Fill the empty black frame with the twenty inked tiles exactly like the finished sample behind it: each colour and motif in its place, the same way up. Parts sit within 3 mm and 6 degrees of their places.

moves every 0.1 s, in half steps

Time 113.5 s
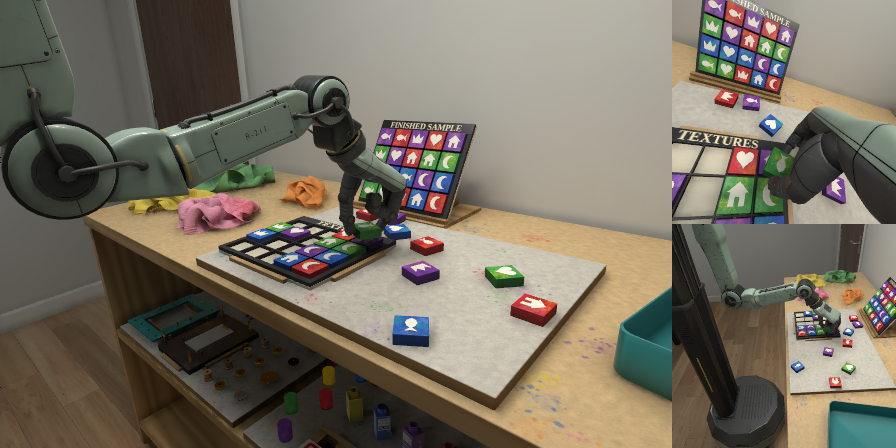C520 R507567439485598515592509537024t520526649i519586649m508552581r487550571e425520362

R422500512501544506500
R424502513501542506500
R424502513501542506500
R423500515501542506500
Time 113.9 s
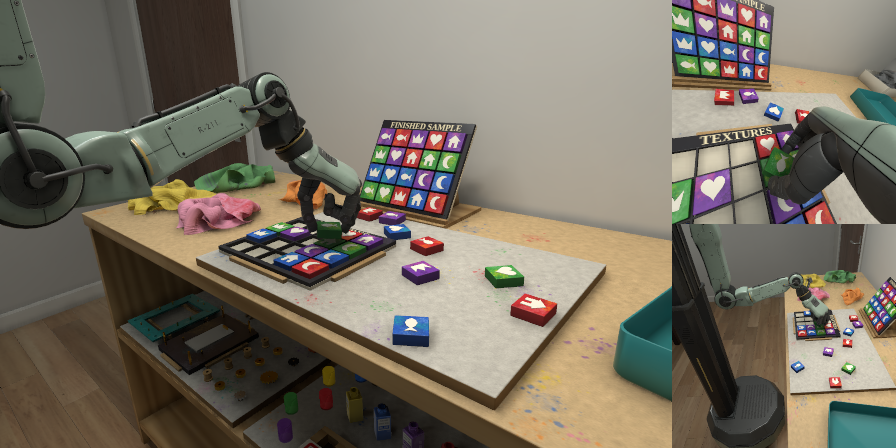C520 R490567442487597521599512505024t520526649i519586649m508552581r487550571e417520356

R421502514503542507500
R421502514503544507500
R418502514501546506500
R413502515503546507500
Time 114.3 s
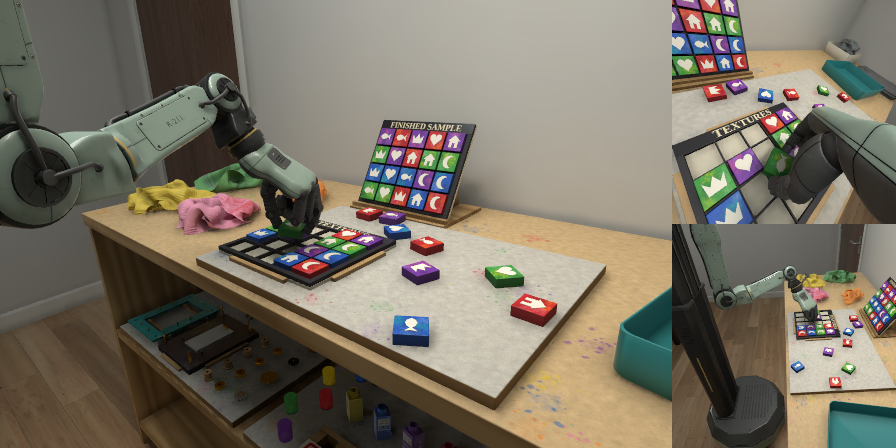C520 R473567445493596526595515471024t520526649i519586649m508552581r487550571e417520354

R411502516503546507500
R409504516502548509500
R407506517502550509500
R424506513503540507500
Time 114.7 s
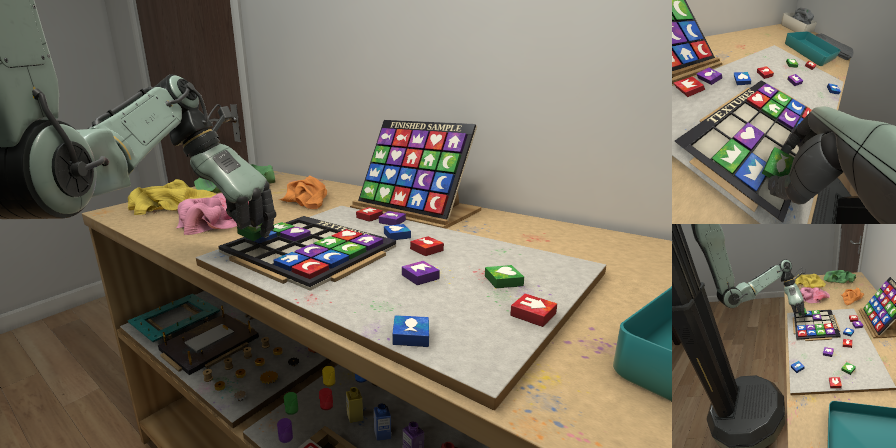C520 R453568448501595531578519440024t520526649i519586649m508552581r487550571e419520360

R451504510501526506500
R476504505499512506500
R493502503499504504500
hold
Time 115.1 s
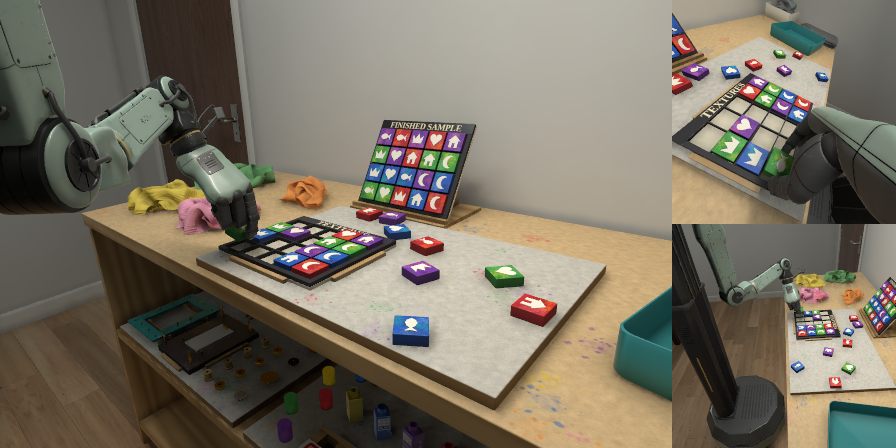C520 R449568449503595531571520433024t520526649i519586649m508552581r487550571e419520363

hold
R498512502499498504500
R498522502501500504500
R500520500
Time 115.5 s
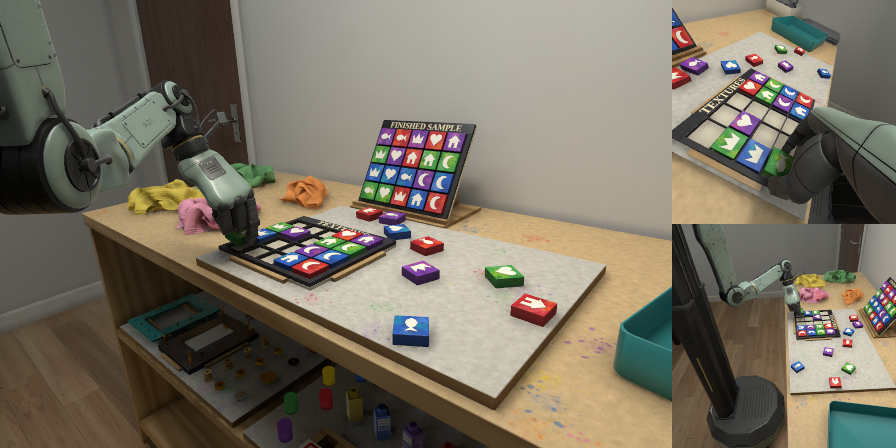C520 R449571449501595531571522433024t520526649i519586649m508552581r487550571e419520363

R500512498
R500508498
hold
R498504498
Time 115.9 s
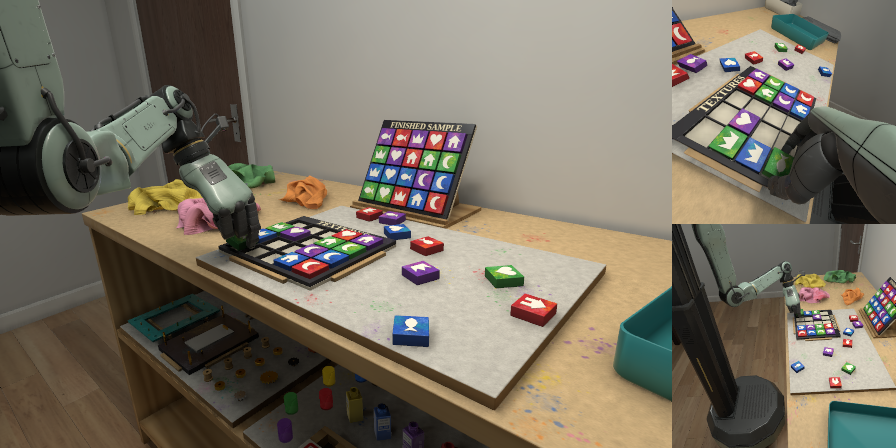C520 R449573449500595532571522433024t520526649i519586649m508552581r487550571e419520363

R498506500
R500506500
hold
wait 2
Rt500502500i500498500
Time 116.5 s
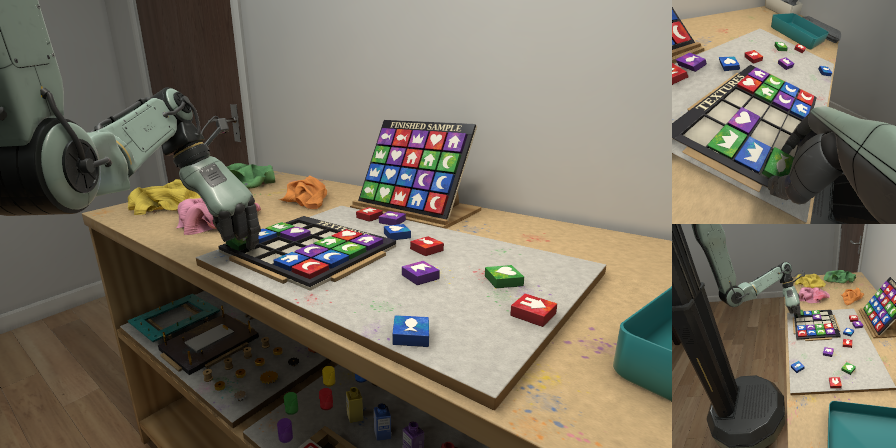C520 R449574449500595532571522433024t520526649i519586649m508552581r487550571e419520363

Rt500500499i500499500
Rt500499500i500501500
hold
Rt500499500i500501500
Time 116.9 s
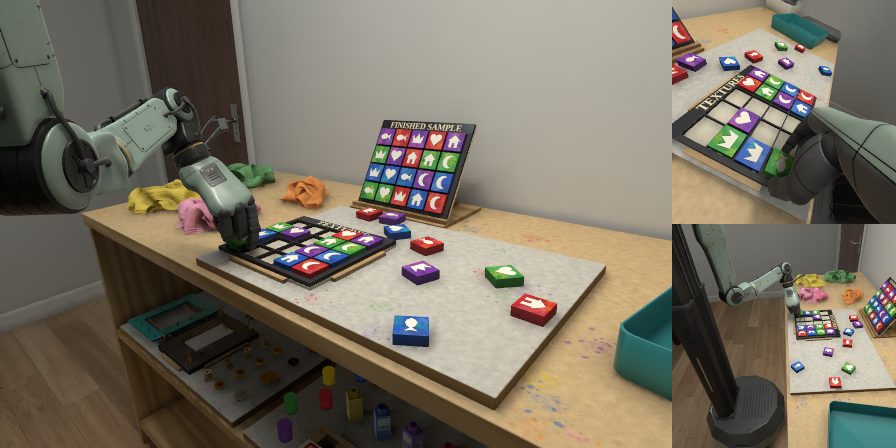C520 R449574449500595532571522433027t519524648i519588650m508552581r487550571e419520363

Rt500499500i500502500
R500496500t500497500i500503500
R500488500i500504500
R502480500500498500500t500497500i500502500m500500503r500499503
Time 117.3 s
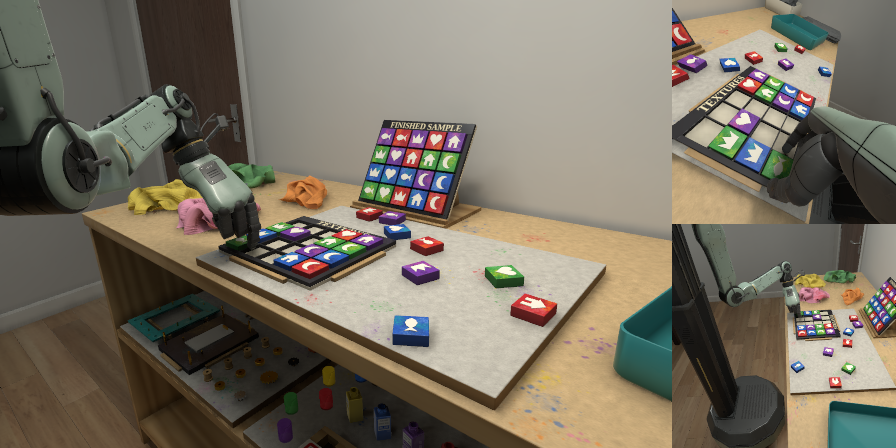C520 R449572449500595532571522433031t519522648i519591650m508552581r487550572e419520363

R507474497498496500500m500500506r500499505
R526476491496484501500m500500507r500499506
R553484480494468501500m500500505r500499505
R573492472492458500500i500501500m500500503
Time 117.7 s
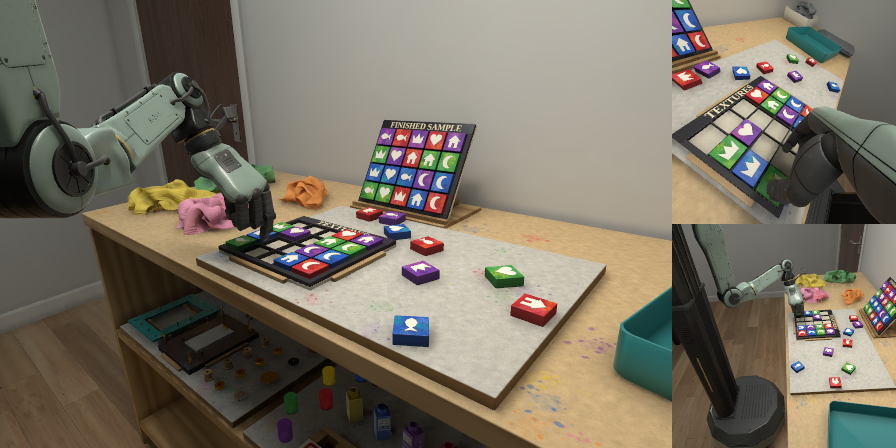C520 R457568446494596528582520446032t519521648i519592650m508552588r487548579e419520360

R580498470492452500500
R581500472492450498500
R581500472491452496500
R579498473493454494500
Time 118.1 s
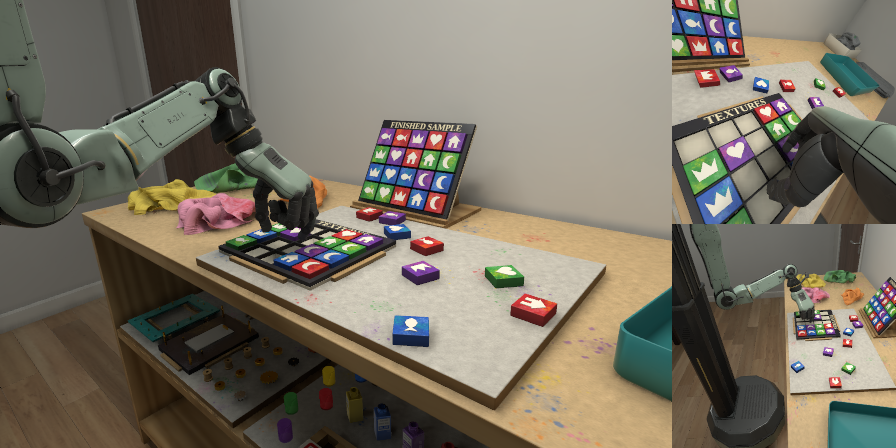C520 R474567439486597517596518478033t519520648i519592650m508552589r487548579e417520355

R577500473493454494500
R576500471493454494500m500500501
R576500471493454493500
R573500472493454493500
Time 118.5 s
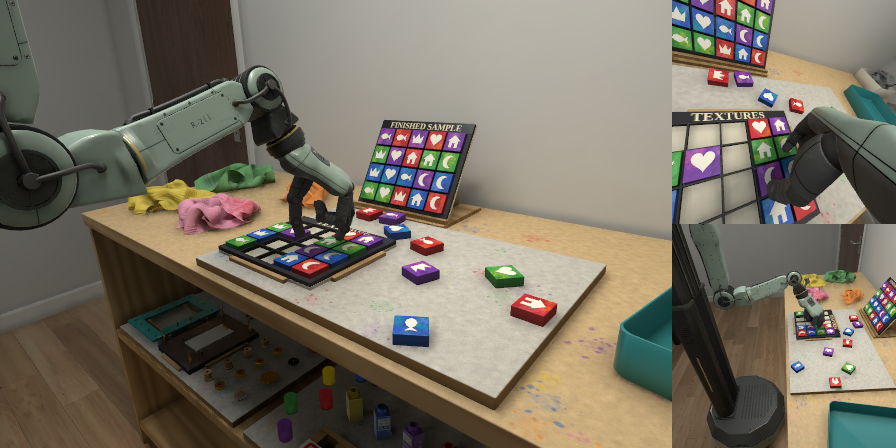C520 R491567433484599506598515512033t519520648i519593650m508552590r487548579e416520355

R573502474493454493500
R573500474494456491500
R573500474496456491500
R573500472496454491500
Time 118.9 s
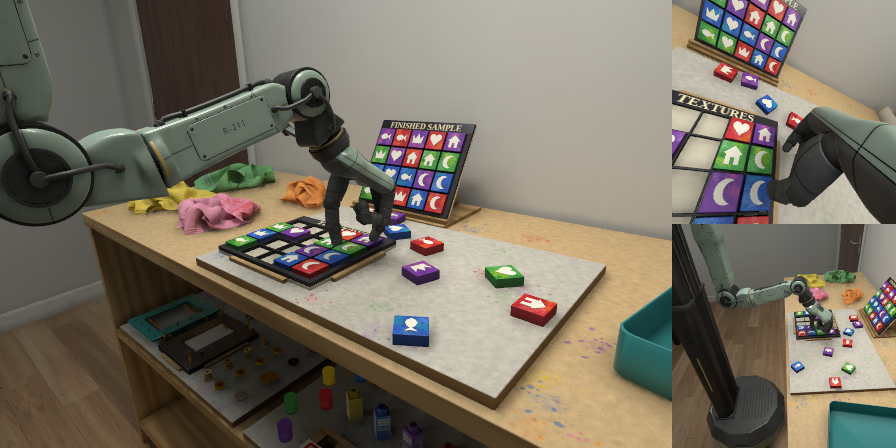C520 R507568427489599498589511545033t519520648i519593650m508552590r487548579e420520358

R575498473496454491500
R574500470496454491500
R574500470496454489500
R574500470498452489500
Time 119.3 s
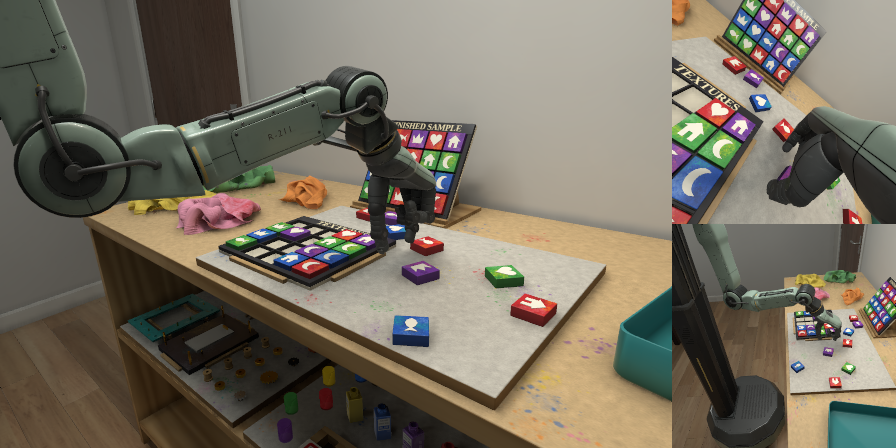C520 R524568420498600492568507573033t519520648i519593650m508552590r487548579e429519363

R574498470498452489500
R576498469498452489500
R578500467500450490500
R581500466500450490500
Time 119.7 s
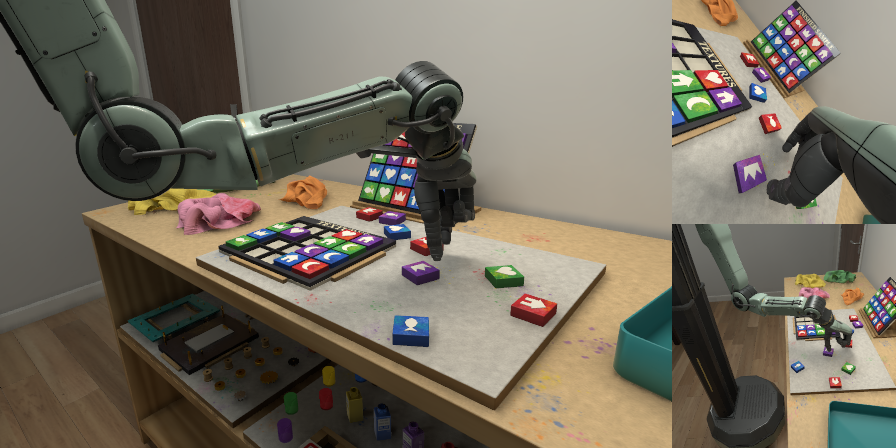C520 R541568413508599493536504593033t519520648i519593650m508552590r487548579e445516365

R579502465500450490500
R574504468502452492500
R572506470504456493500
R558506475504464493500
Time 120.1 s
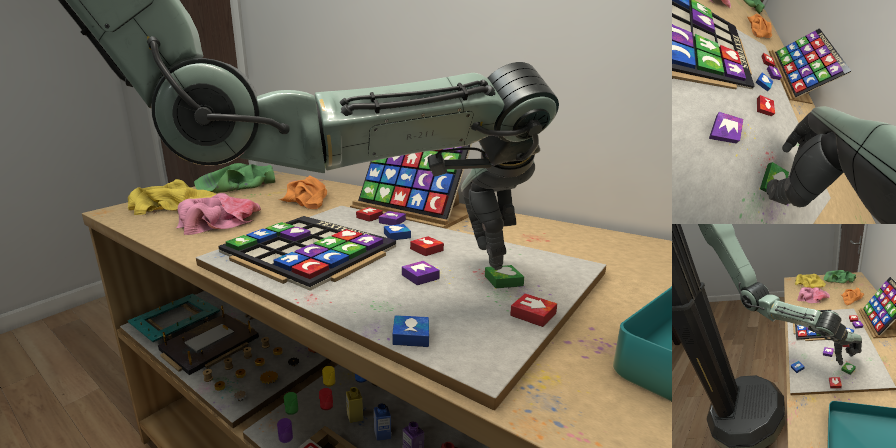C520 R558569407515599499502500600033t519520648i519593650m508552590r487548579e466508365

R538504483501476494500
R518502491501486496500
hold
R500498500
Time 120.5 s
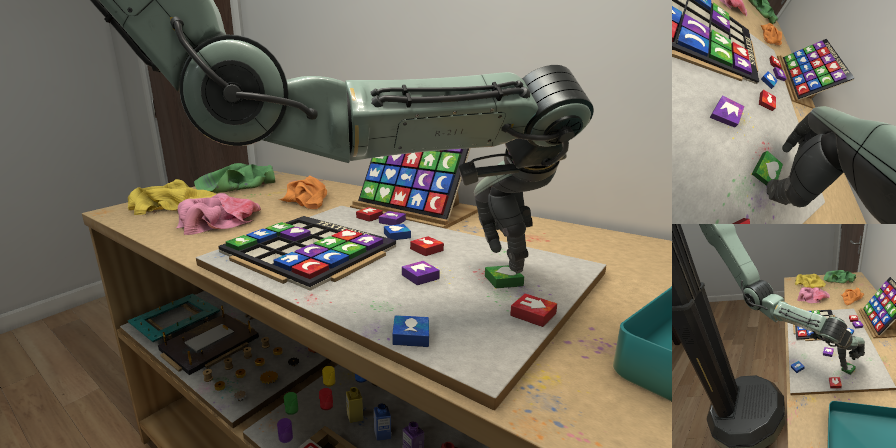C520 R562569405518598502492500600033t519520648i519593650m508552590r487548579e474503364

hold
hold
hold
R500514500
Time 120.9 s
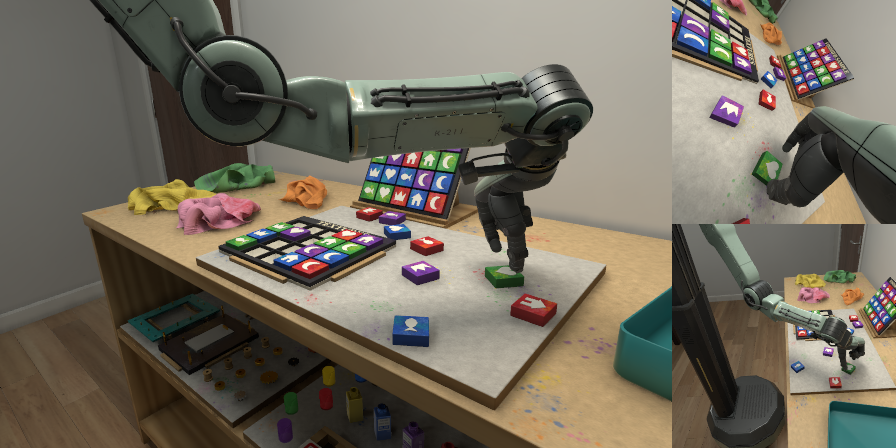C520 R562569405518598502493500600033t519520648i519593650m508552590r487548579e474503364

R500528500
R500532502
R500528502t500501500i500499500
R500518500t500505500i500496500
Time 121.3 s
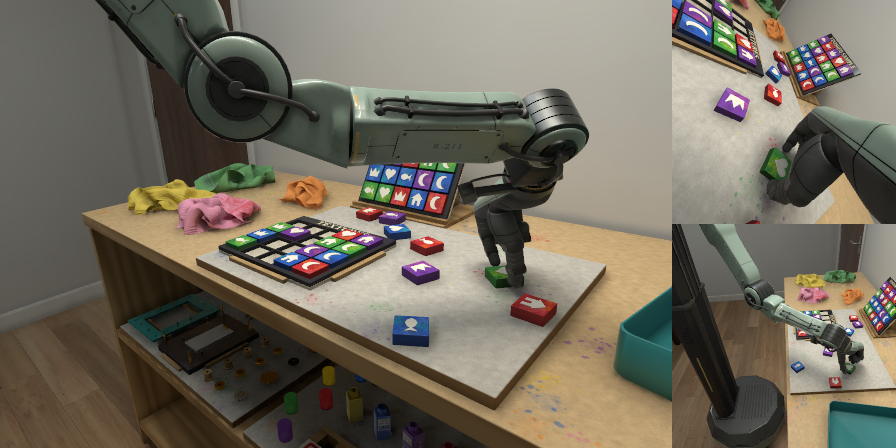C520 R562576406517598502493500600032t519521648i519592650m508552590r487548579e475502364

R500508500
R500502498i500496500
Rt500503500i500496500
R500500500t500503500i500496500
R500498500t500501500i500498500m500500499
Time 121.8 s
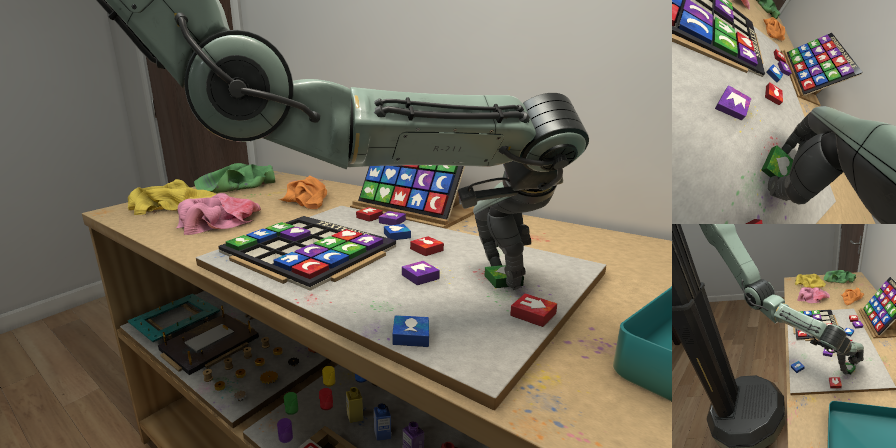C520 R562577405518598502493500600025t519525649i520587650m508552590r487548579e476502364

R498488500t500503499i500497499m500500497r500501497
R498476500m500500496r500500496
R494464501500498502500t500505500i500496500m500500496
R487458505m500500496r500500497
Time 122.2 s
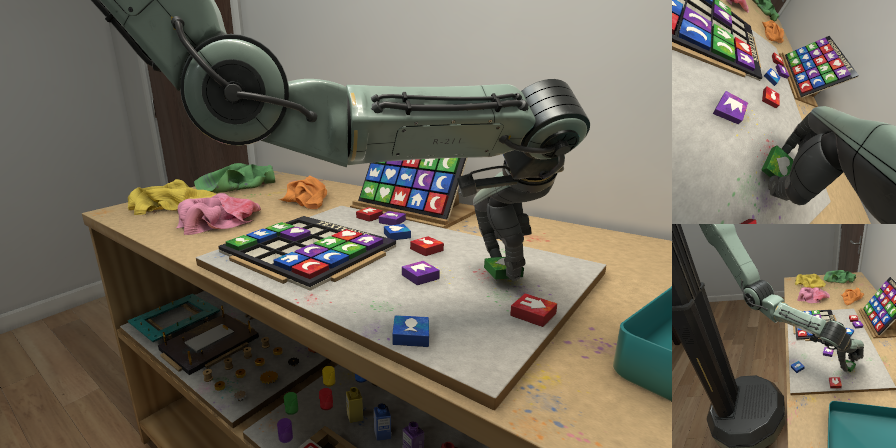C520 R561572405517598502492500600024t519526648i519587649m508552586r487548576e474503364

R462468515502492500500m500500496r500500497
R434484523504486501500t501505499i501494499m500500497r500501497
R406496532505480503500t501506499i501493499m500501497
R388500540505476505500
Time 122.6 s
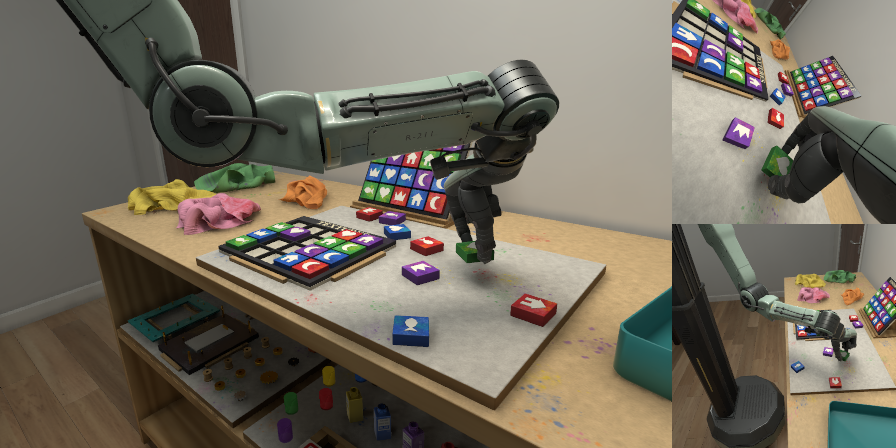C520 R548567410516598506483497598024t520526649i520587650m508552581r487549572e464509364

R379502540505476505500
R377502542507474506500
R379502542507474506500
R379502542507474507500
